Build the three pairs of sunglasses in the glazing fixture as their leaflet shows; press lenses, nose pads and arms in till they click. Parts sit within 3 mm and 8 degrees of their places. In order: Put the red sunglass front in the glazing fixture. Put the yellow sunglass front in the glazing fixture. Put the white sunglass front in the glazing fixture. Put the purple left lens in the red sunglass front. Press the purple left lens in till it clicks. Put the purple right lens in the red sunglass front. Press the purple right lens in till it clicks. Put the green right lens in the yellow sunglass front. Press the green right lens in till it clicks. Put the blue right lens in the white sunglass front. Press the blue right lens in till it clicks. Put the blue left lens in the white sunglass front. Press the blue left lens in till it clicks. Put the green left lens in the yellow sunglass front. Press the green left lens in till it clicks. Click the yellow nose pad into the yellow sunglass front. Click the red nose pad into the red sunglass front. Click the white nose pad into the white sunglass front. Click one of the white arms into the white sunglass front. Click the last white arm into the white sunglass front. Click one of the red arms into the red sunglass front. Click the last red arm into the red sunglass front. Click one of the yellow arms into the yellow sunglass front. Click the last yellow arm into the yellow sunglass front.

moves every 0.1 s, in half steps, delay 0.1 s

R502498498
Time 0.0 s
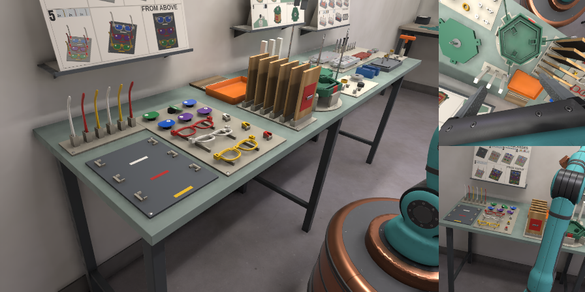C530 R571525539500600500496500400110

R493500488500498500500
R480504471500494500460
R459510446500488500460
R440516422500484500475
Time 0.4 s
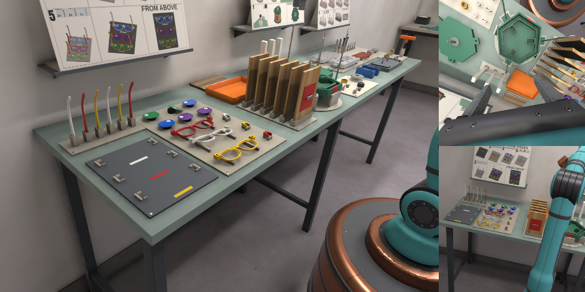C530 R569526536500600500498500400078

R425520404500480500500
R416522393500478502500
R414524389500476502500
R412526389500476502500
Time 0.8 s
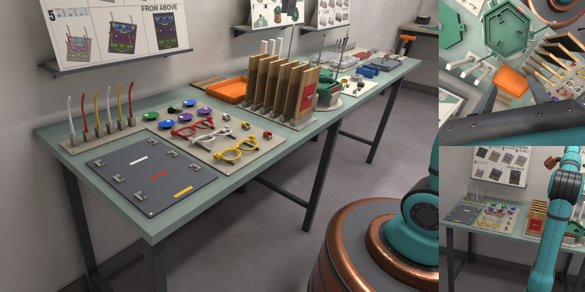C530 R555530519501600500510500401064

R412526389500476502500
R412524389498476502500
R412524389498476502500
R412524389498476502500
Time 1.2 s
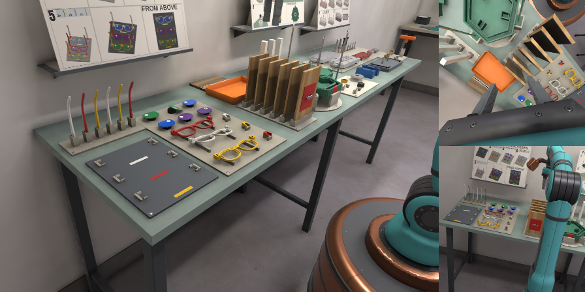C530 R540535500500600500525500403064

R412524389500476500500
R412524389500476500500
R410524389498476502500
R410526389498478502500
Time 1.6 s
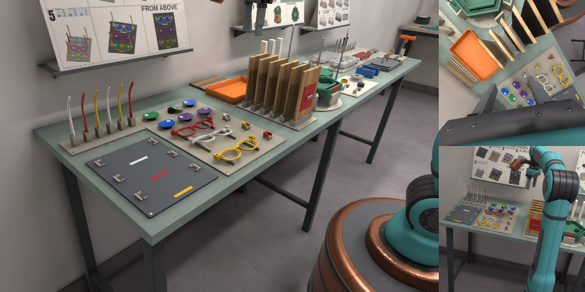C530 R524540481501600501539501408064

R412526389498478502500
R412526389498476502500
R416538395498476502500
R423558403498476502500
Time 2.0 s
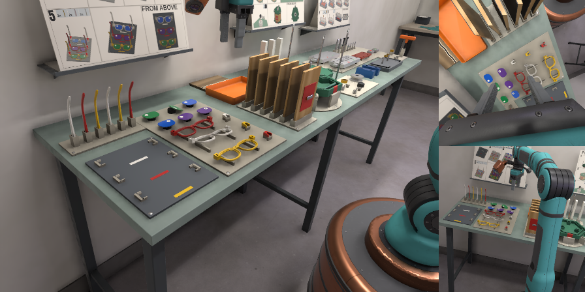C530 R508545462500600500552500414064

R440586424500476500500
R459612448500476500500
R478628469500476500500
R489632483498478502500
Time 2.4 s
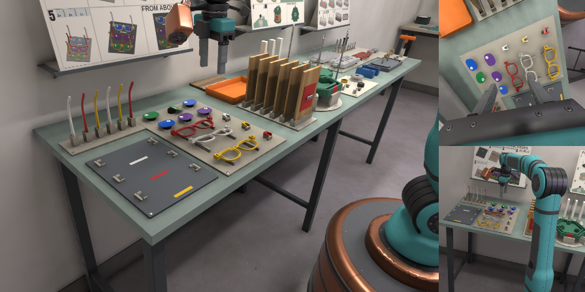C530 R497561449501600501564500423064

R496616492498480502500
R500590496498486502500
R502554498500490502500
R502524498
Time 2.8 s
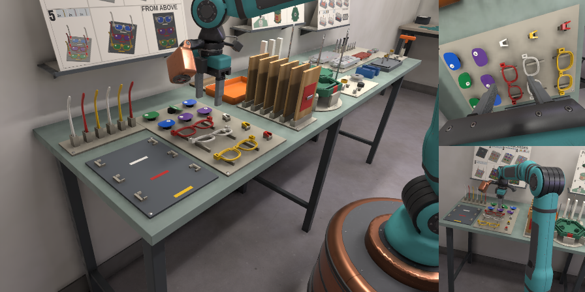C530 R496581448500600500572500431064

hold
R500498500500500500500
R500498500
hold
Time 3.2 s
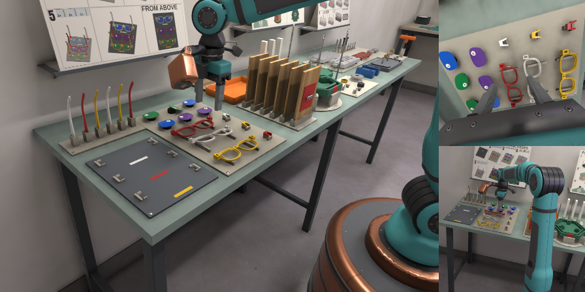C530 R496583448500600500573500432064

hold
hold
R504496498
R504494498
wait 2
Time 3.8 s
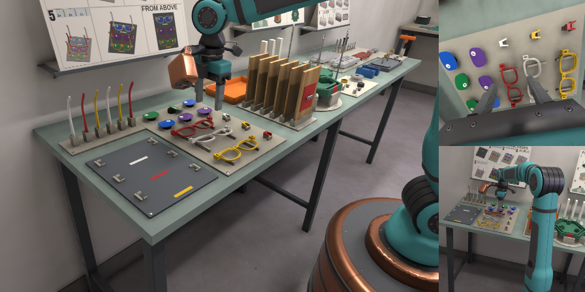C530 R496583447500600500573500432064

hold
R492530500500500500494
R484562501
R484578501
R494564500
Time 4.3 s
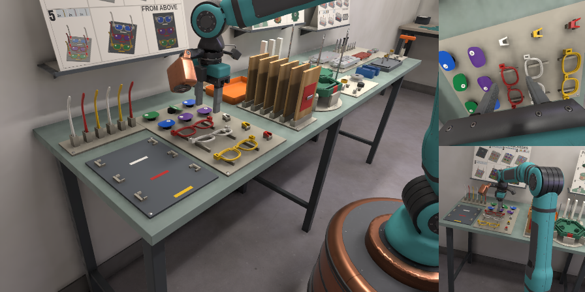C530 R495588448500600500573500432058

R502542498
R502526498
R502514498
hold
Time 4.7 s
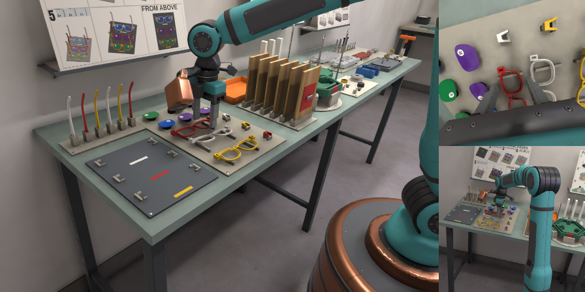C530 R494598448500600500573500432058

hold
R500498500500500500481
R500498500
hold
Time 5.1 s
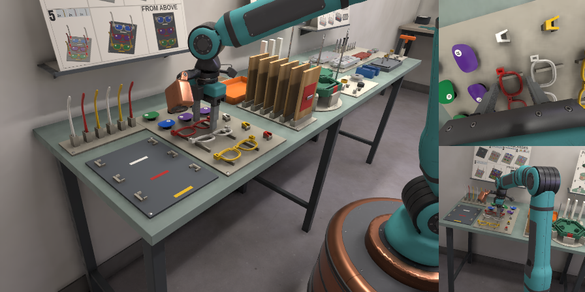C530 R494598448500600500573500432056

hold
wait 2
R498480492500500500490
R493464480
R477460447
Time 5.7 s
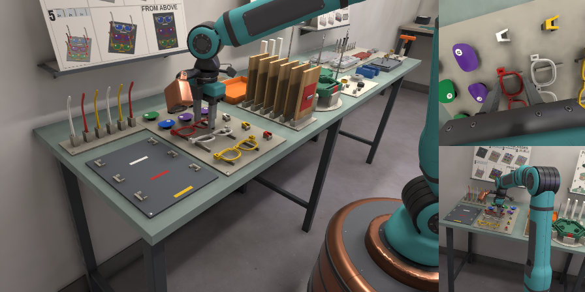C530 R493597447500600500573500432045

R463472416
R448488389
R445496379
R443502373
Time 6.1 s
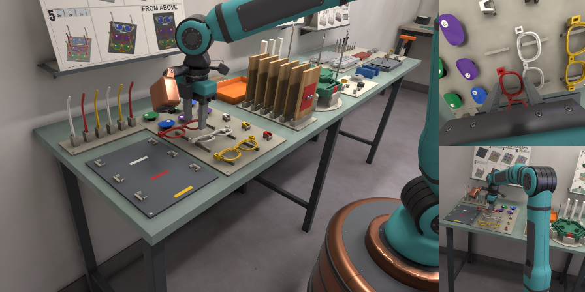C530 R486593432501600500573500432045

R445504375
R445506377
R449508385
R459514410
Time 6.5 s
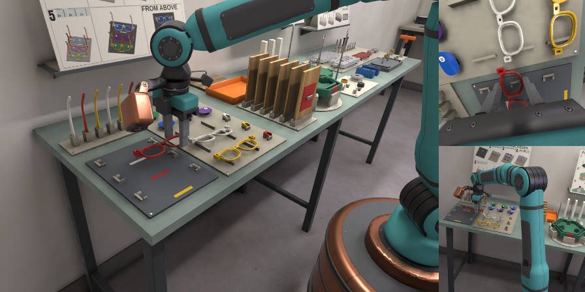C530 R476594410501600501573500432045

R474520438
R486514469
R495506488
hold
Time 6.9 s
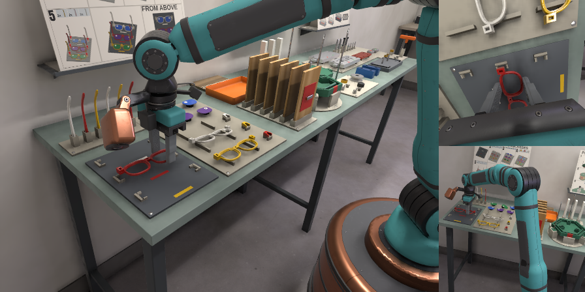C530 R471597400500600500573500432045

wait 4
R502498502
hold
hold
R504506502
R504516502
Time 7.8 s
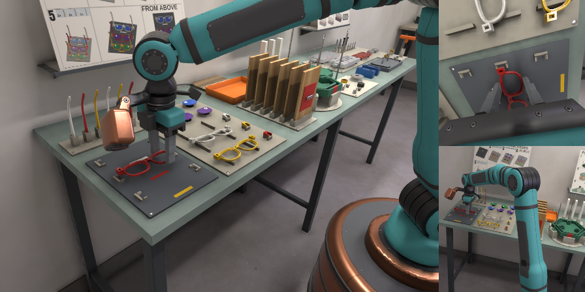C530 R471597400500600500573500432045

R504520502
R502516502
R502508500
R502504500500500502510
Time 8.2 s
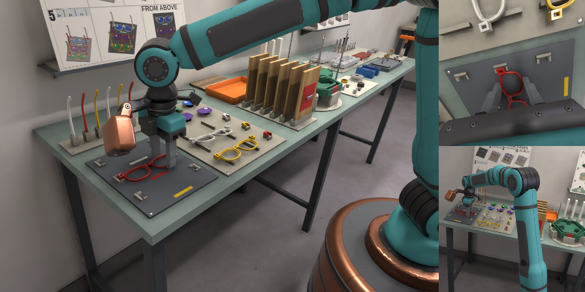C530 R471600400500600500573500432045

hold
hold
hold
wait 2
R508478504
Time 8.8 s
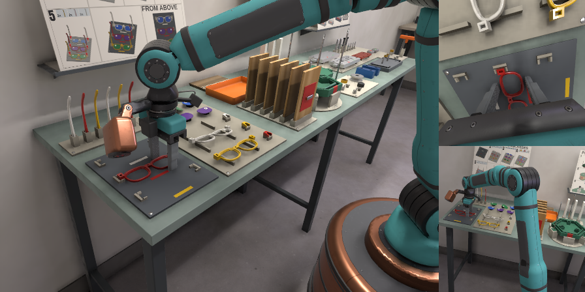C530 R471601400500600500573500432055

R520460509500500500503
R555452523
R588460535
R618474547
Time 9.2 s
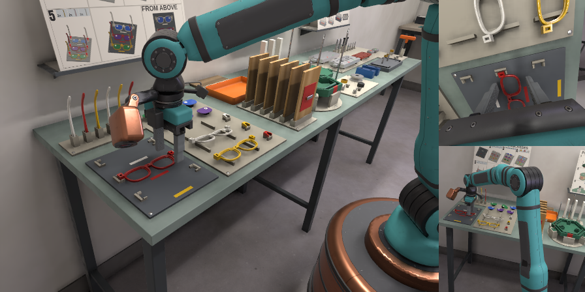C530 R477596402500600500573500432058

R629484552
R633492554
R633492554
R629492552
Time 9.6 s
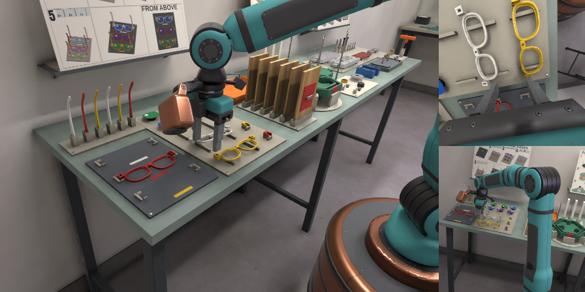C530 R499593411499600500573500432058

R623492549
R602494540
R576496530
R541498516
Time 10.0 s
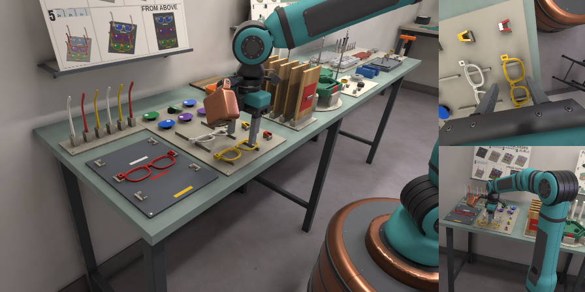C530 R520592419499600500573500432058

R518498507
hold
hold
R502514500
R502528498
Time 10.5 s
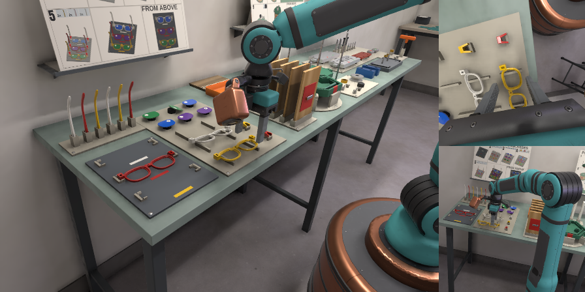C530 R523592421500600500573500432058

R502534498
R502526498
R502514500
hold
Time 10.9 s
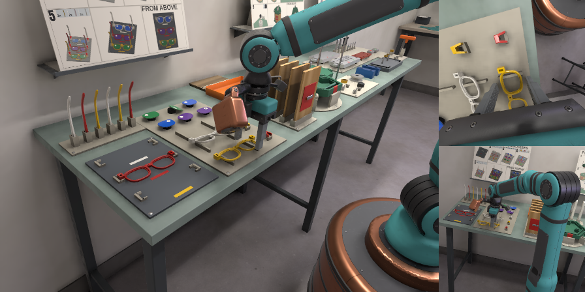C530 R523597420500600500573500432058

hold
R502498500500500500481
hold
hold
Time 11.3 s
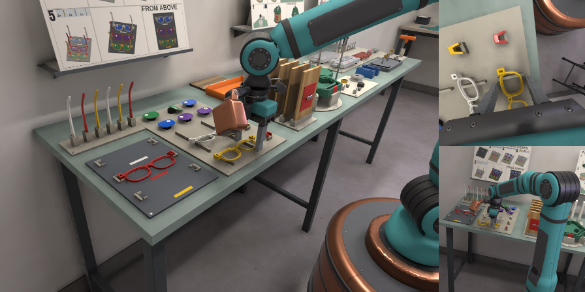C530 R523598421500600500573500432049

hold
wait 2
R496482496500500500490
R487466487
R462460464
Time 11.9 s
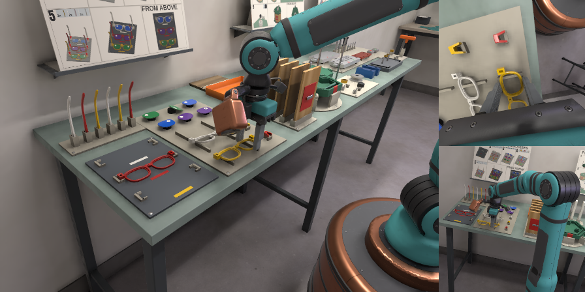C530 R523597420500600500573500432045

R439470440
R417486419
R407498412
R405504408
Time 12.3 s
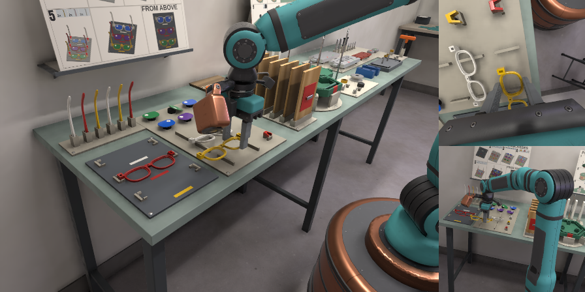C530 R511592410500600500573500432045

R405504410
R407506411
R413508417
R432514436
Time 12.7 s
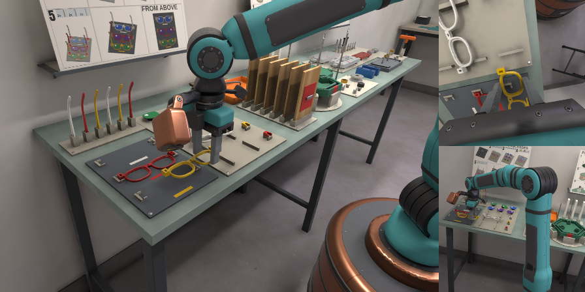C530 R494594394500600501573500432045

R454518457
R477514479
hold
hold
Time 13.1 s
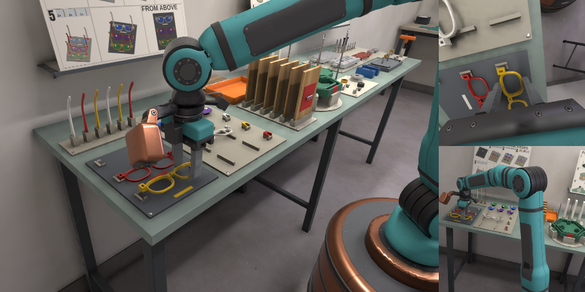C530 R486597386500600500573500432045

hold
R502506502
R502516502
R502520502
R502516500
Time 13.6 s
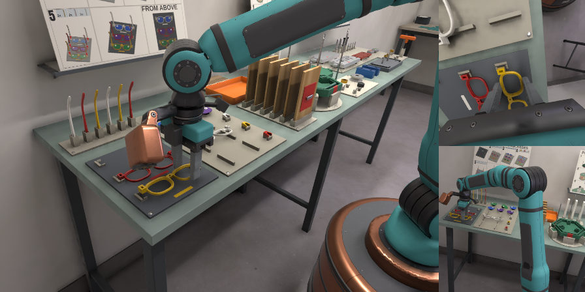C530 R486598386500600500573500432045

R502508500
R502502500500500500510
hold
hold
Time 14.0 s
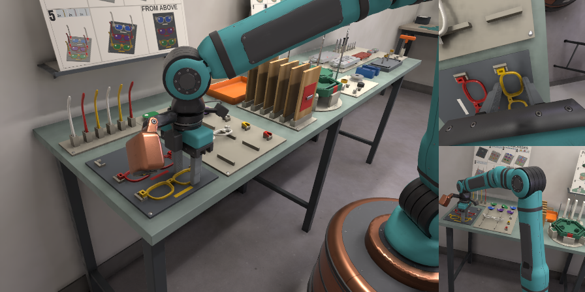C530 R486601386500600500573500432053

hold
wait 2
R504478508498500500500
R509462521498500500497
R523454555494502498500
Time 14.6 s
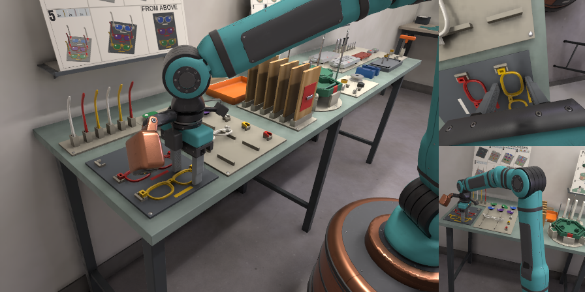C530 R486599387500600500573500432054

R537464590490502495500
R547480619488500493500
R553488631486500493500
R554494633488500491500
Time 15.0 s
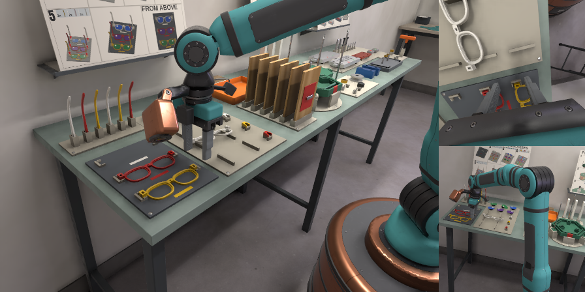C530 R492593403503600494573494432052

R554496633488502493500
R553496629488502493500
R551498625488502493500
R542498603492500494500
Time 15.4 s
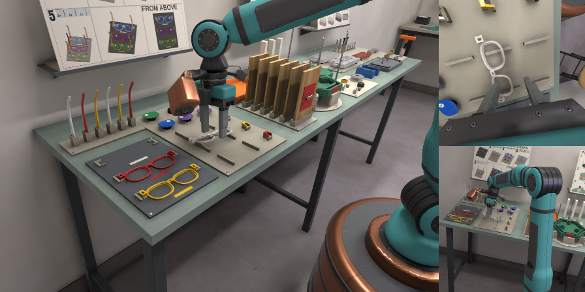C530 R502593426506599485572485432052

R532498576494500494500
R518496541
R507498518
hold
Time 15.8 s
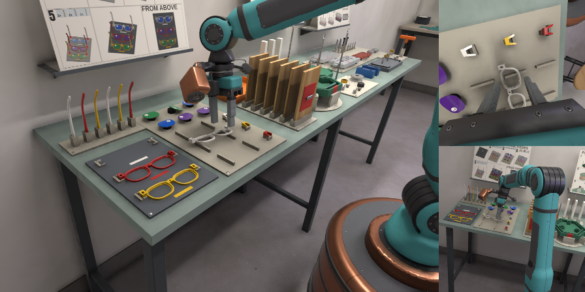C530 R507593439509598481571480433052

hold
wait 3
R502498498
R502496496
hold
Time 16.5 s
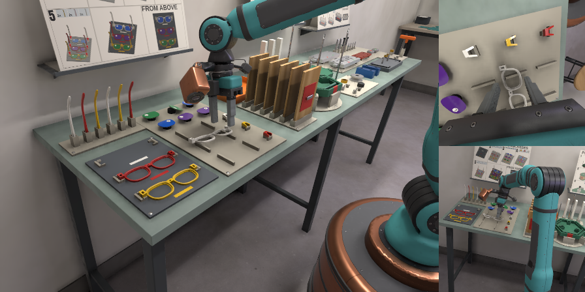C530 R507593439510598482571480432052

hold
hold
R502514496498500498500
R502530494496500496500
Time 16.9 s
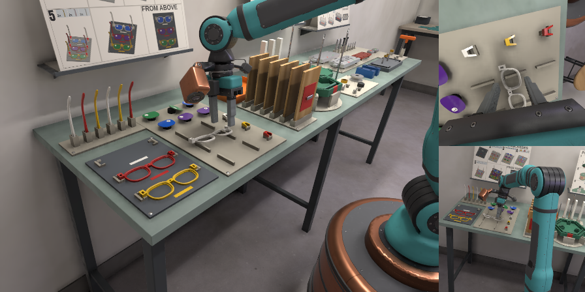C530 R507593439510598482571480432052

R504536494
R504528494
hold
hold
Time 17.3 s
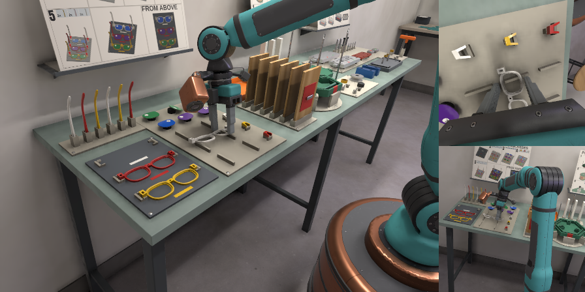C530 R507599438512597480571478433052

hold
R502498500500500500487
hold
hold
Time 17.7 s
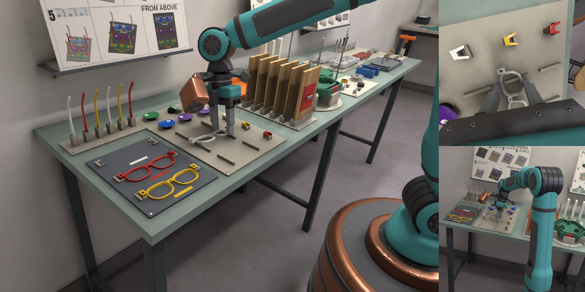C530 R507599438512597480571478433045

hold
hold
R500498498500500500490
hold
hold
R502498500
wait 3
R496476496
